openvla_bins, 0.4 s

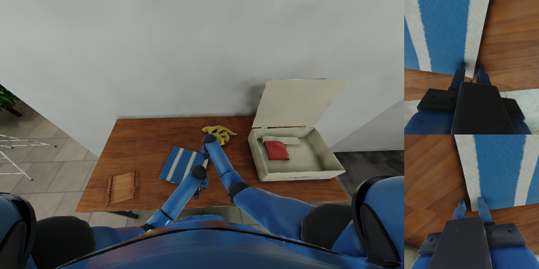R 45 167 939, 0 60 80, -95 -24 18, 30. L -16 317 827, 0 60 80, 95 24 -18, 30. Base. Camera 873, 0 -60 -80

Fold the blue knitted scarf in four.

139 130 125 128 128 128 82 139 130 125 128 128 128 82 128 128 128
